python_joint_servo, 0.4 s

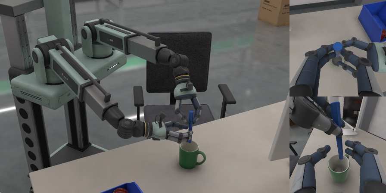R joints 17 74 116 89 -57 -14, 725 -168 171, 75 64 -16, 65 -76 3, 36, tips 0 -27 145, 12 26 146, -12 26 146. L joints -20 93 177 24 -53 53, 733 -157 220, 49 -52 -70, -75 -66 -3, 9, tips 0 14 145, 12 -13 147, -12 -11 147. Torso joints 608. Camera 1134 -1211 975, -43 75 -50, 86 51 1
right.servo_j([0.304, 1.295, 0.116, 1.554, -0.991, -0.251])
right.gripper.move(0.036)
right.move_thumb(0.000, -0.027, 0.145)
right.move_index(0.012, 0.026, 0.146)
right.move_middle(-0.012, 0.026, 0.146)
left.servo_j([-0.341, 1.626, 0.177, 0.420, -0.927, 0.923])
left.gripper.move(0.009)
left.move_thumb(0.000, 0.014, 0.145)
left.move_index(0.012, -0.013, 0.147)
left.move_middle(-0.012, -0.011, 0.147)
torso.move(0.608)

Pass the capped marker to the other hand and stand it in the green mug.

right.servo_j([0.411, 1.299, 0.085, 1.524, -1.094, -0.250])
right.move_thumb(0.000, -0.028, 0.145)
right.move_index(0.012, 0.027, 0.146)
left.gripper.move(0.000)
left.move_thumb(0.000, 0.011, 0.144)
left.move_index(0.012, -0.010, 0.146)
left.move_middle(-0.012, -0.008, 0.145)
